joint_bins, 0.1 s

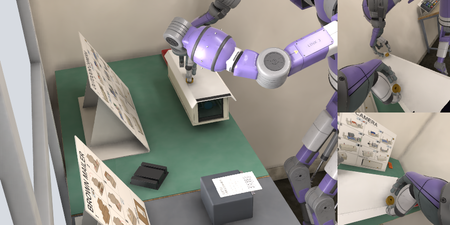R joints 101 55 -79 134 51 -109 106, 433 -208 135, 0 0 -100, 81 -58 0, 38, tips 15 20 125, 24 73 126, 6 74 125, -10 40 67. L joints 93 12 -53 65 92 -95 -64, 524 -17 135, 0 1 -100, 39 92 1, 35, tips 15 -22 124, 24 -73 126, 7 -73 125, -10 -40 66. Torso joints 462. Base. Camera 908 1471 959, -17 -83 -53, -97 24 -6

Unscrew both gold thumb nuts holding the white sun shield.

128 128 128 128 128 128 128 102 128 128 128 128 128 128 128 128 128 128 128 127 128 128 128 128 128 128 128 101 128 128 128 128 128 128 128 128 128 128 128 128 128 128 128 128
